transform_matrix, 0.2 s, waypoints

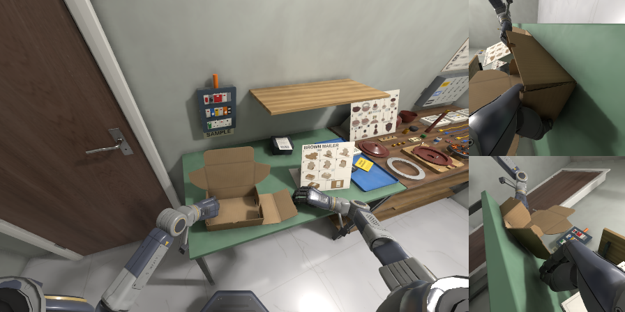R 511 -286 17, 44 61 -66, 9 70 71, 0, tips 15 42 124, 21 51 126, 4 49 125, -12 51 122, -27 53 109. L 468 114 25, 66 18 -73, -15 98 11, 5, tips 12 -37 123, 21 -58 123, 4 -57 124, -13 -56 121, -28 -59 109. Base. Head 0 43. Camera 113 -2 668, 73 0 -68, 0 -100 0
right matrix: -0.896 0.089 0.436 0.511 0.367 0.701 0.611 -0.286 -0.252 0.707 -0.660 0.017; gripper: 0.000; thumb: 0.015 0.042 0.124; index: 0.021 0.051 0.126; middle: 0.004 0.049 0.125; ring: -0.012 0.051 0.122; little: -0.027 0.053 0.109
left matrix: -0.736 -0.150 0.660 0.468 -0.038 0.983 0.181 0.114 -0.676 0.108 -0.729 0.025; gripper: 0.005; thumb: 0.012 -0.037 0.123; index: 0.021 -0.058 0.123; middle: 0.004 -0.057 0.124; ring: -0.013 -0.056 0.121; little: -0.028 -0.059 0.109
base: 0.000 0.000 0.000
head: -0.001 0.749

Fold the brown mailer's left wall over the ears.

right matrix: -0.895 0.102 0.435 0.507 0.375 0.700 0.608 -0.281 -0.242 0.707 -0.664 0.023; thumb: 0.016 0.045 0.123; index: 0.021 0.048 0.125; little: -0.027 0.054 0.109
left matrix: -0.722 -0.144 0.677 0.470 -0.027 0.983 0.180 0.114 -0.691 0.111 -0.714 0.015; gripper: 0.000; thumb: 0.017 -0.053 0.117; index: 0.021 -0.056 0.122; middle: 0.004 -0.053 0.123; ring: -0.012 -0.055 0.121
